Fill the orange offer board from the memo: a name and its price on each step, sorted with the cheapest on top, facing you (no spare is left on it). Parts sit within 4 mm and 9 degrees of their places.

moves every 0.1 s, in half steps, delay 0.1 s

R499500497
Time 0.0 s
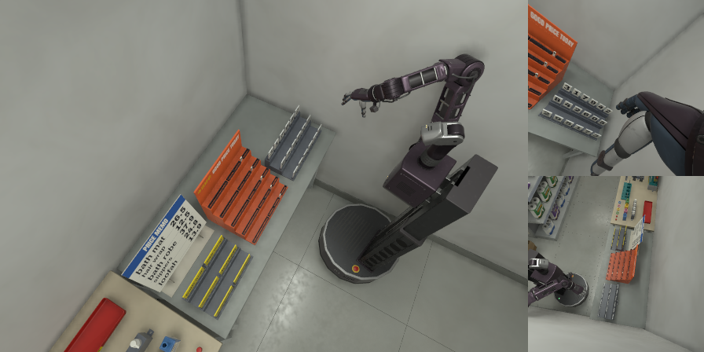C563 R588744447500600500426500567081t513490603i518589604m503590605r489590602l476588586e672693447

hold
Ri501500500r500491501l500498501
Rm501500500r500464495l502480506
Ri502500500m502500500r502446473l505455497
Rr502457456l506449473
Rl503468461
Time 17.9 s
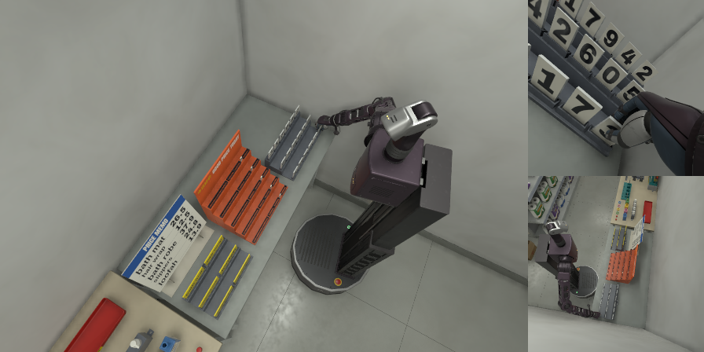C563 R575855500488599506414486549001t513531604i520545605m506545605r491534553l483533548e628761460

R499486497m499495498r500500498
R499466497
R501436498r500500498l500500498
R499408497
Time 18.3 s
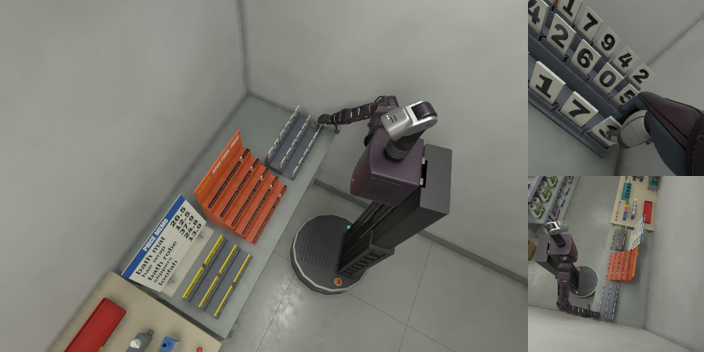C563 R575848500488599506414487549001t513531604i520545605m505545605r492534551l483533546e633757460

R494392492
R489386484r500501498l500501498
R477404463
R461430434
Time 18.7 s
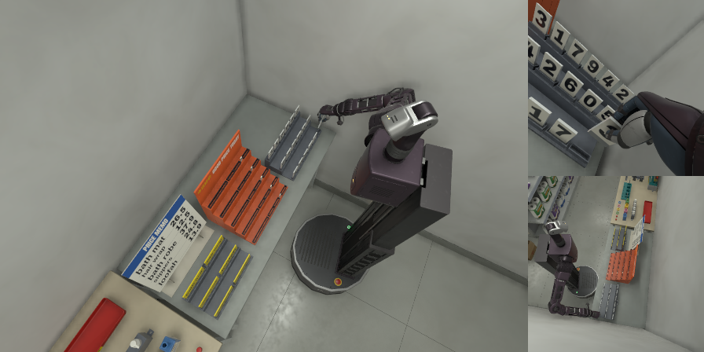C563 R573827497488599506414487549001t513531604i520545605m505545605r492534549l482533544e646746459

R449462413500500500500
R444490403r500501499l500501499
R440508400
R439514400
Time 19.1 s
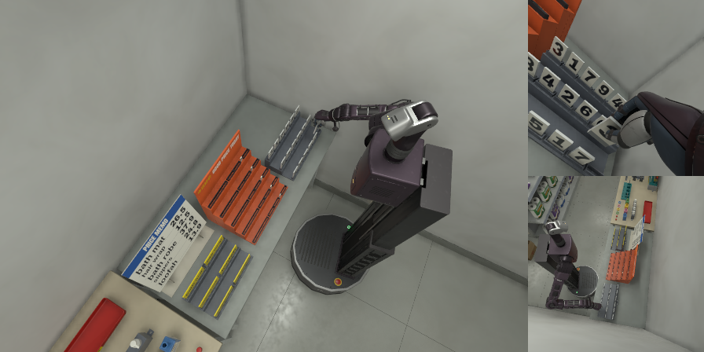C563 R564822481488599507414487549001t513531604i520545605m505545605r492535548l482534543e649755450

R437514397
R439514398
R439514398
R439514398e456556435
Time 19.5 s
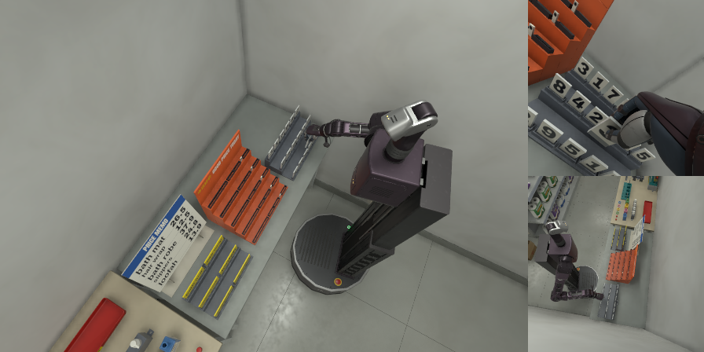C563 R552825460488599507414487549001t513531604i520545605m505545605r492535547l482535543e643771436

R441514398
R442514401
R440512400
R439512398e447534436
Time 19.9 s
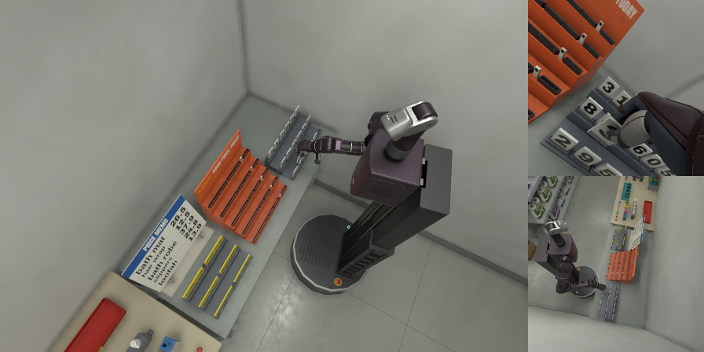C563 R540828440488599507414486549001t513531604i520545605m505545605r492535547l482535543e634782420

R441514398500498500500e449524464
R443514399e446518484
R441514398e439516492
R441514398e432516494
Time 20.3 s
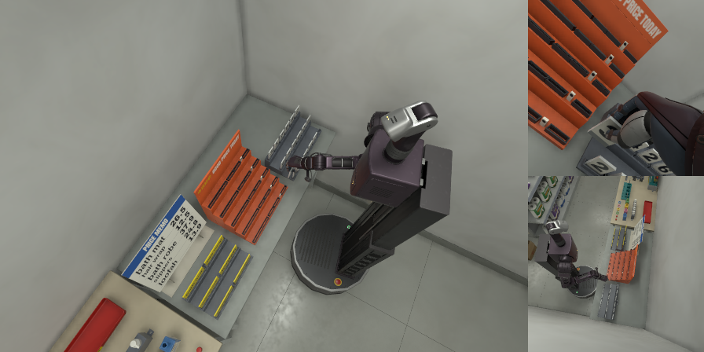C563 R528831419488599507413486548001t513531604i520545605m505545605r492535547l482535543e623788411

R440514400e426512494
R442514401e425510479
R441514398e427506453
R441514398e430502437
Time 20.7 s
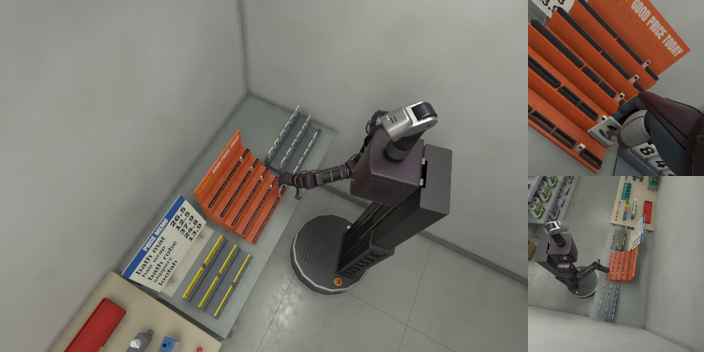C563 R516834398488599507413486548001t513531604i520545605m505545605r492535547l482535543e608791408

R446522404e426496456
R454538415e420492482
R468550445e432492503
R485552476e454494512
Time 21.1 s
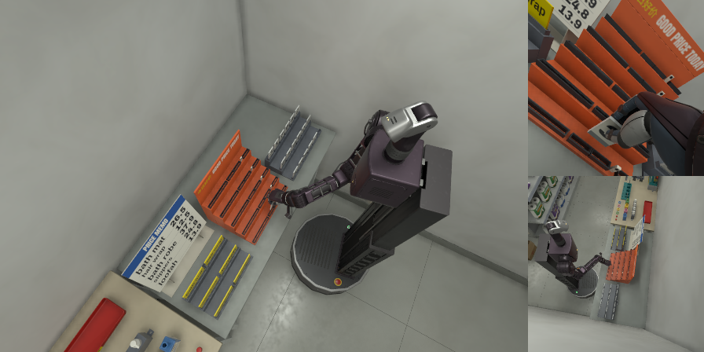C563 R506840380488599507413486548001t513531604i520545605m505545605r492535547l482535543e592790399

R497538495e476496515
R502518501
hold
hold
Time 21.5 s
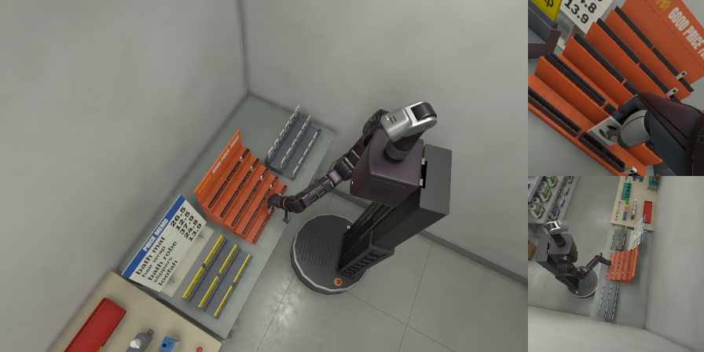C563 R505847378488599507413486548001t513531604i520545605m505545605r492535547l482535543e585789401

hold
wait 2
R502500501
hold
hold
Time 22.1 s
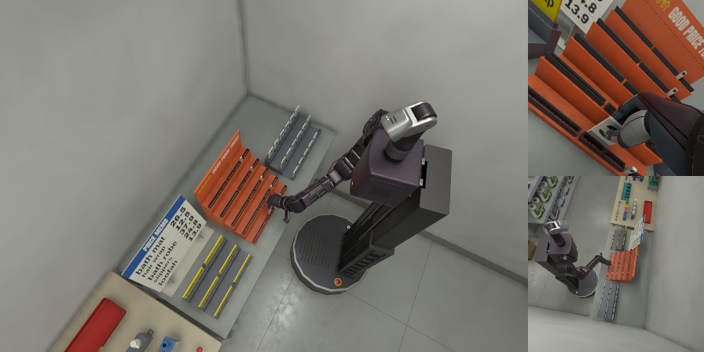C563 R505847378488599506413487548001t513531604i520545605m505545605r492535547l482535543e586790401

hold
R500502500499502496500
R497504503499502489500
R495506503498502487500e475494504
R496508501
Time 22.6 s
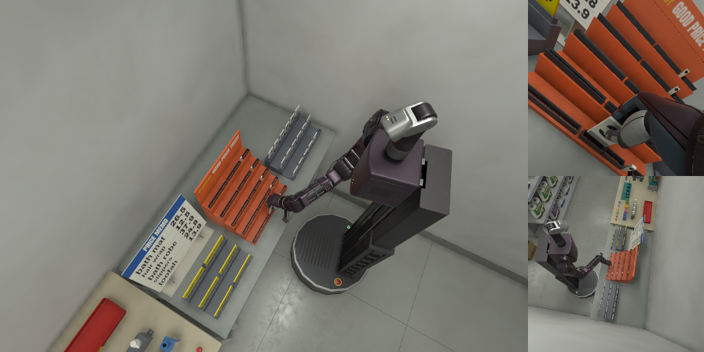C563 R505847379493600506413491549001t513531604i520545605m505545605r492535547l482535543e585789401

R500510500
R500512500e490498505
R500512500e490498505
R500512500t502510497r499501499l500501500
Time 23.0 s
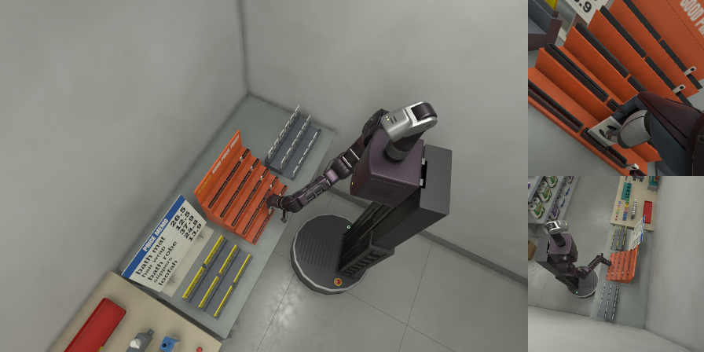C563 R504849379495600506413493549001t513531604i520545605m505545605r492535547l482535543e582788402

R501512498
R499510497
R499512497e488498504
R501512498e487496508
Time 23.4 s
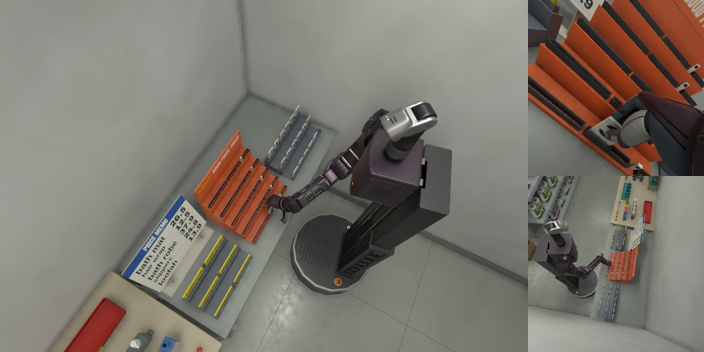C563 R504852379495600506413493549001t513531604i520545605m505545605r491536547l481535543e581788402

R500512500e487496506
R500508500e493498502
hold
hold
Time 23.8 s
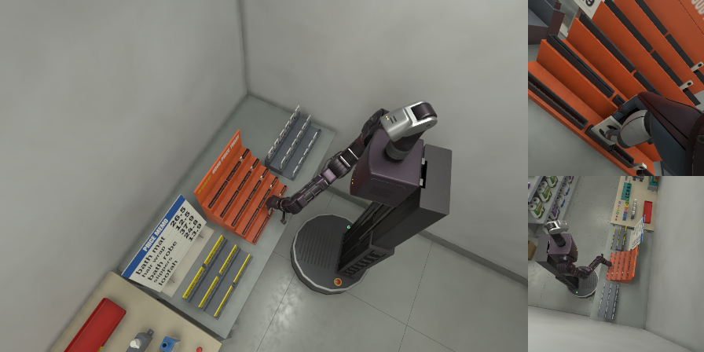C563 R504854379495600506413493549001t513531604i520545605m505545605r491536547l481535543e579788403

R500500500t501506498i499497499m500497499
R500498500t500501500i500499500m500499500
Rt500498500i500502500m500502500
R500494500t500496500i500504500m500504500
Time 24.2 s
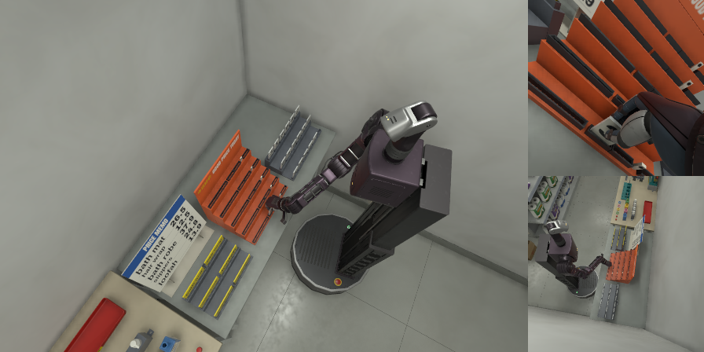C563 R504854379495600505413493549003t513530605i521546606m505546606r491536547l481535543e579788403

R500476500t500493500i500509500m500509500r500499501l500499501
R501456503t500489500i500512500m500512500l501498504
R504444525t500493500r500498505l500499503
R508442551r500499504l501499504
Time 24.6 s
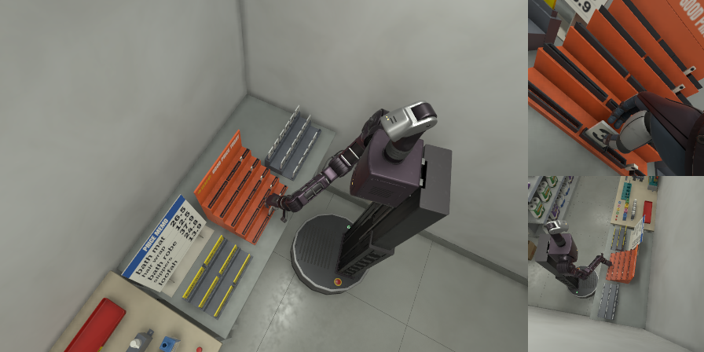C563 R505846381495600506413493549024t513521605i520557606m505557606r491535549l482534545e581788407

R513454580l501499503
R517466601502500501500r500500502l501499503e530496586
R518474611e533488591
R518474611501500503500r500500502e536482590
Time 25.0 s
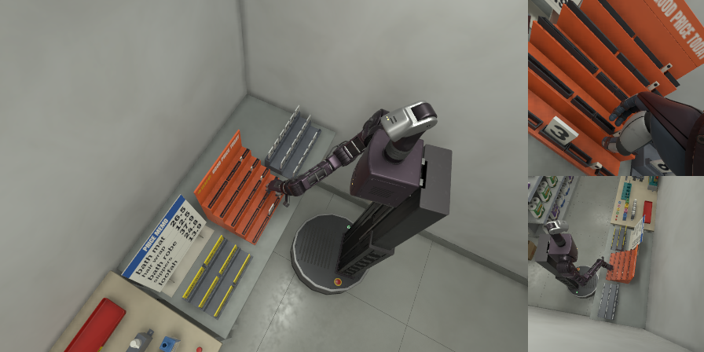C563 R508838400495600506413492549026t513520605i520559606m505559606r491534553l482533549e588787423

R517474609l500500501e537478584
R517474609501500503500r500500502e536472582
R517474607501500503500e537466578
R518474609501500504500e537460578
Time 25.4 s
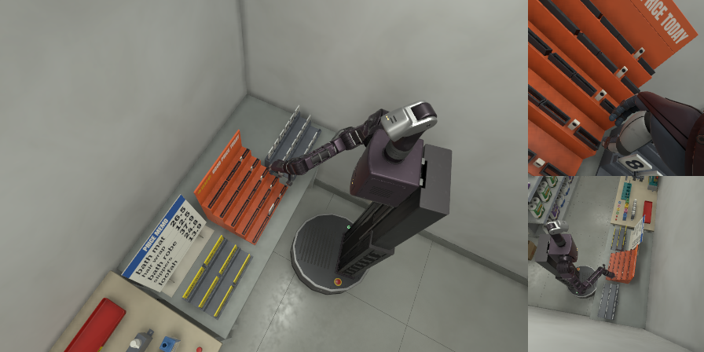C563 R511833420493600506413491549026t513520605i520559606m505559606r491534554l482533550e593784436

R518474609e536456575
R517474609501500503500e534452570
R517474609501500503500e533448566
R518474609501500503500e532444561
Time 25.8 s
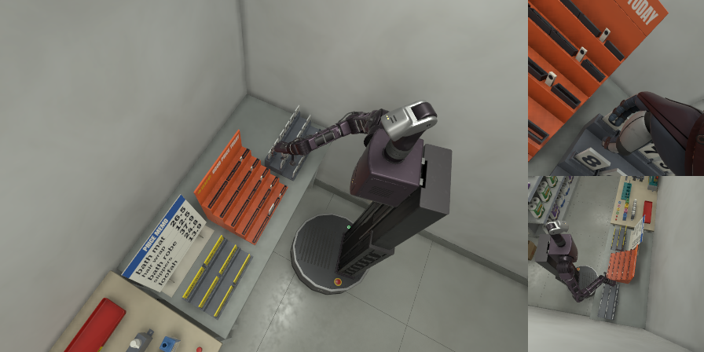C563 R515827446490599506413488549026t513520605i520559606m505559606r491534555l482533550e602772455

R518474609501500503500e530442556
R519476607501500503500e525442551
R517478607
R516484598
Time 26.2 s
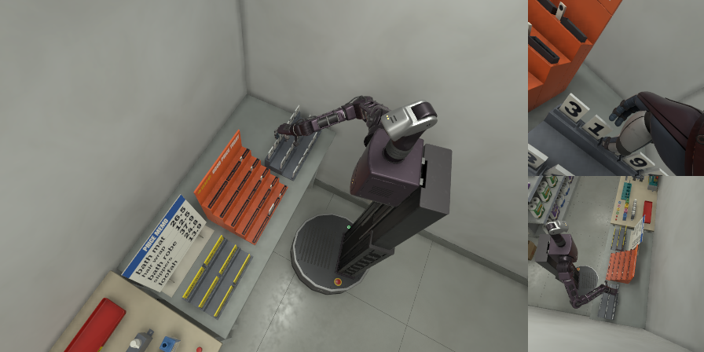C563 R518823466489599507414487548026t513520605i520559606m505559606r491534555l482533550e607763463

R509506562
R504524527
R501524503
hold
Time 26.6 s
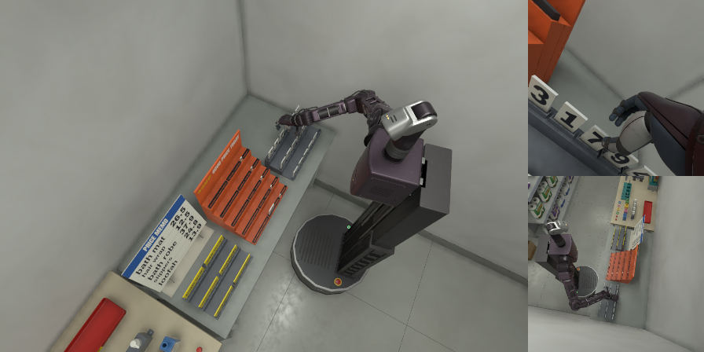C563 R520825478489599507414487548026t513520605i520559606m505559606r491534555l482533550e608759467

hold
hold
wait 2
R499498496
hold
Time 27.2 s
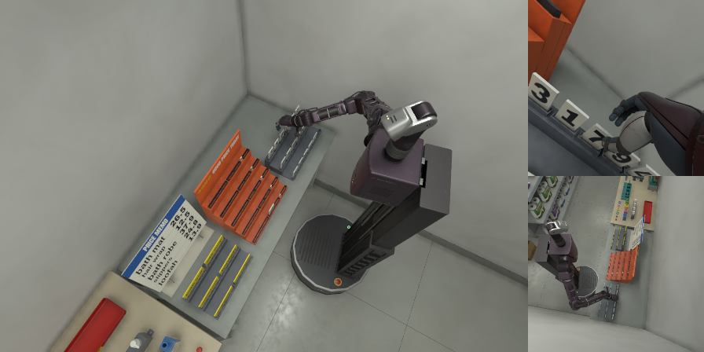C563 R520825478489599507414487549026t513520605i520559606m505559606r491534555l482533550e608759467

R499498497
hold
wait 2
R499516497499498502500t500506500i500494500m500494500
R499534497
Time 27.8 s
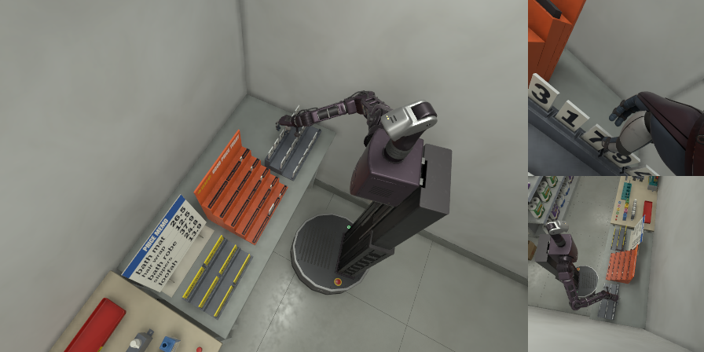C563 R520825478488599507414487548026t513520605i520559606m505559606r491534555l482533550e608759467

R499544497i499494500m500494500
R500542500t500505500i499493500m500494500
R501528498t500505500i500494500m500494500
R499510497t500505500i500493500m500494500
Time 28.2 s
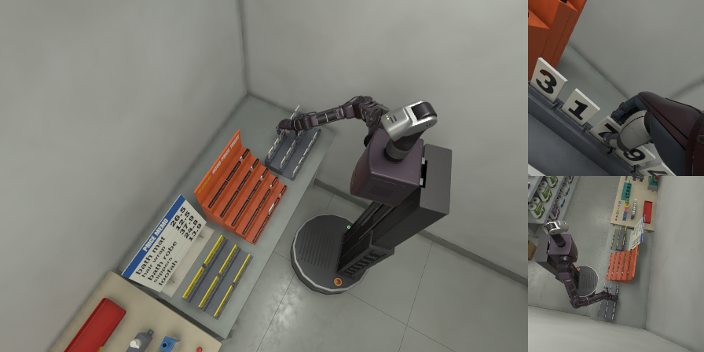C563 R520834478488599506413486548011t513527605i520550606m505550606r491534555l482533550e606763463

Rt499505499i500493499m500494499
Rt499505499m500494499
R501500498t500503499i500498499m500498499
Rt501508497i499497498m499498498r500500499l500500499
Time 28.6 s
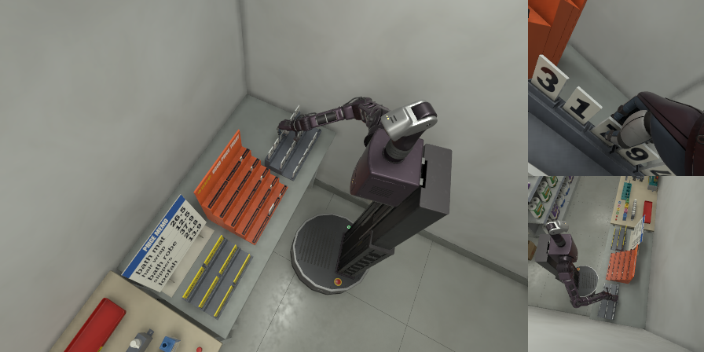C563 R520835478488599507413486548002t513530605i520544606m506545606r491534555l482533550e606764462

Rt501511496i499496498m499497497r500500498l501500498
Rt501510497
Rm500496498r500500498l501501498
R501496498t501508497i498495498r500500498l501500498
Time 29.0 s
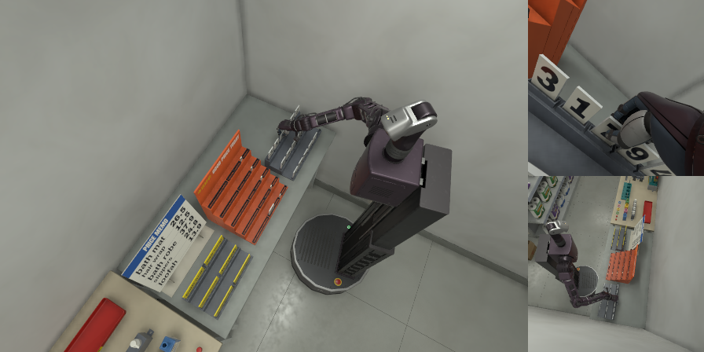C563 R520835478488599507413486548001t513532604i521545605m505545605r491534553l482533548e606764462

R501480498r500500498
R501456498r500500498l500500498
R506430494
R513410487r500500498l500500498e525444538
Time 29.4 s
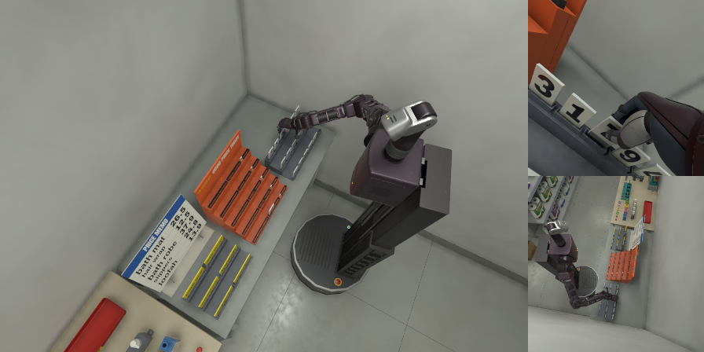C563 R520829478488599507413486548001t513531604i520545605m505545605r492534551l482533546e607762464

R518406470e528440537
R518412451r500501498l500501498
R512440426
R502472404
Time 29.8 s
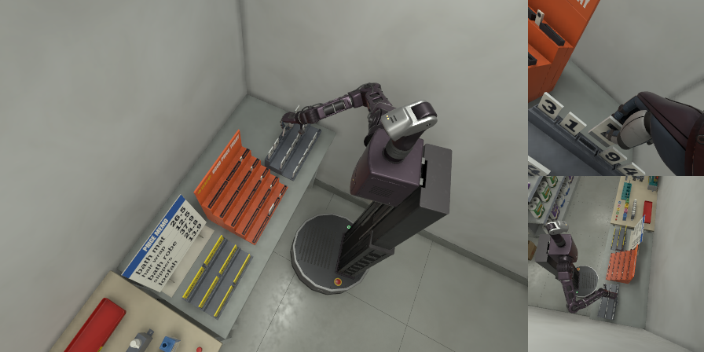C563 R524810469488599507413486548001t513531604i520545605m505545605r492534548l482534544e613751471

R494504392
R487526394500500500500r500501499l500501499
R483540398
R482544401
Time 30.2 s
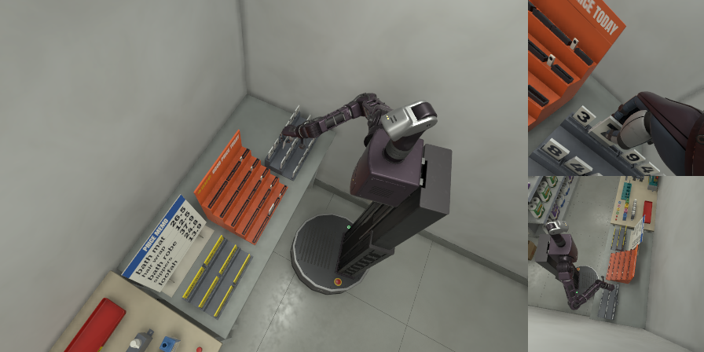C563 R522814447488599507413486548001t513531604i520545605m505545605r492535547l482535543e609765462

R482546401e470564437
R482548401e471558436
R482548401e472554432
R484548402e474550426
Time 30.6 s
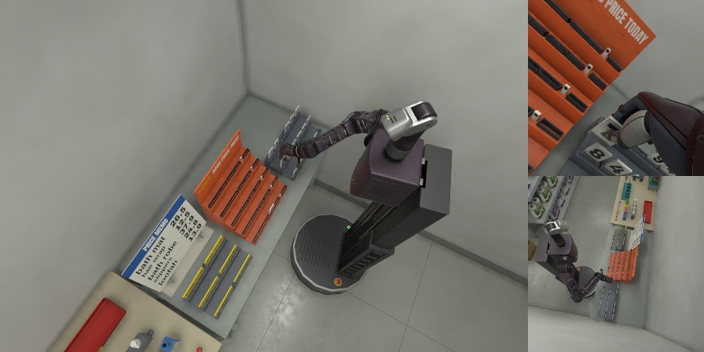C563 R518823427488599507413486548001t513531604i520545605m505545605r492536547l482535542e603777448

R484548402e473544424
R484548402e473540422
R482548401e471534421
R482550401e471528421
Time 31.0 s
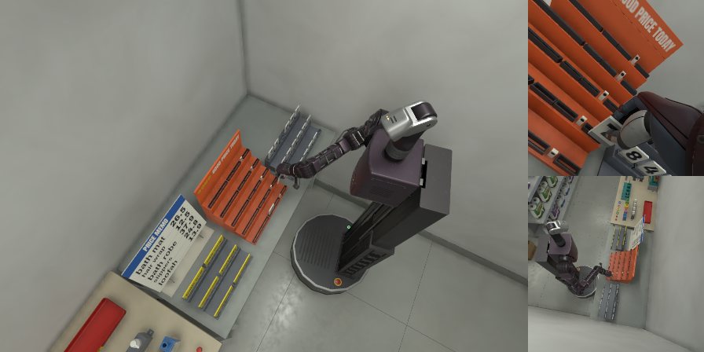C563 R515832410488599507413486548001t513531604i520545605m505545605r492536547l482535542e598784436

R483550406e471522423
R487548420
R492546449
R497540478
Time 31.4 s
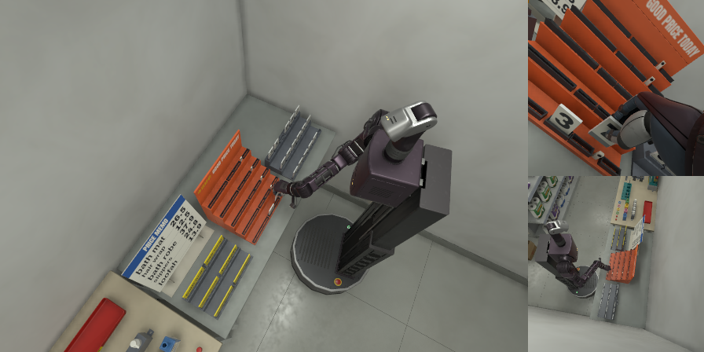C563 R512842392488599507413486548001t513531604i520545605m505545605r492536547l482535542e592789420

R499524497
hold
R500500500
hold
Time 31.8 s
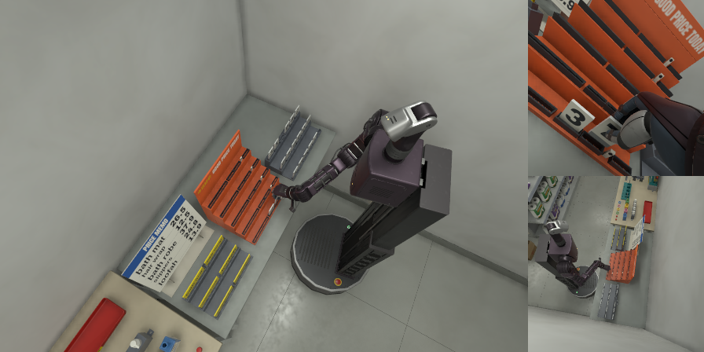C563 R512847391488599507413486548001t513531604i520545605m505545605r492536547l482535542e591790416

hold
R498502499499502497500
R496504501494504492500
R494506500494502492500
R496510499
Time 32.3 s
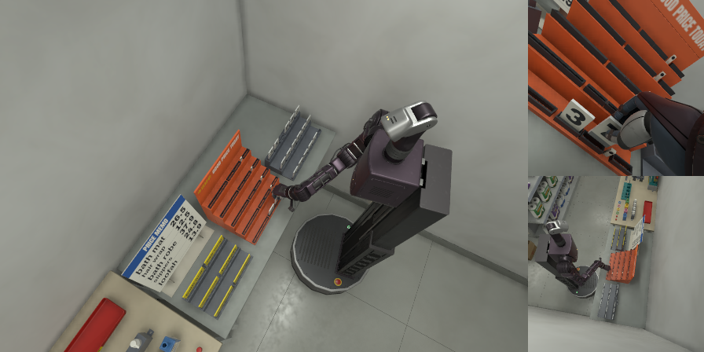C563 R512847392491600504414491550001t513531604i520545605m505545605r492536547l482535542e590789416

R498512499499500497500
R501512498
R501510498
R501512498
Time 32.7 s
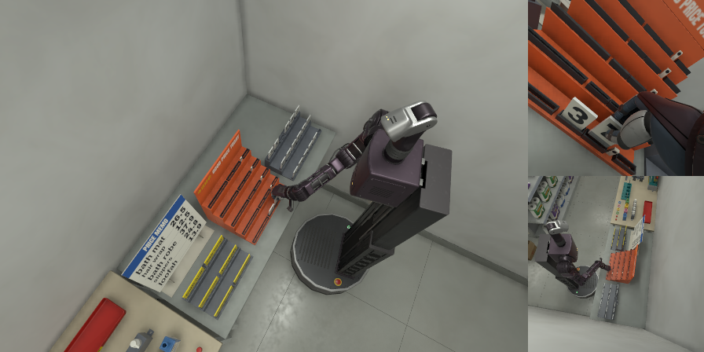C563 R511850391493600504414492550001t513531604i520545605m505545605r492536547l482535542e589789416

R500512500
R500512500
R499512497
R501512498
